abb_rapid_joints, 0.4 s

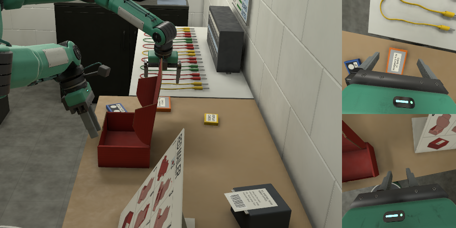R joints 101 52 -113 134 -118 81 -94, 483 -234 184, 37 -14 -92, -2 -99 14, 40. L joints 88 42 -107 80 80 -82 131, 673 357 98, -1 26 -97, 100 1 0, 110. Torso joints 710. Base. Camera 631 -1336 773, 4 90 -44, 100 -3 4
T_ROB_R: MoveAbsJ [101.2,52.2,-112.9,134.1,-118.3,81.1,-94.2], vmax, fine, tool0;
T_ROB_R: g_MoveTo 40.0;
T_ROB_L: MoveAbsJ [88.5,41.9,-107.3,80.0,80.2,-81.5,131.3], vmax, fine, tool0;
T_ROB_L: g_MoveTo 110.0;
Set_torso [709.8];
Set_base [0.0,0.0,0.0];

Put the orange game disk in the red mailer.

T_ROB_R: MoveAbsJ [101.2,52.2,-112.9,134.1,-118.3,81.2,-94.2], vmax, fine, tool0;
T_ROB_L: MoveAbsJ [85.6,38.3,-107.0,79.1,78.9,-80.3,134.7], vmax, fine, tool0;
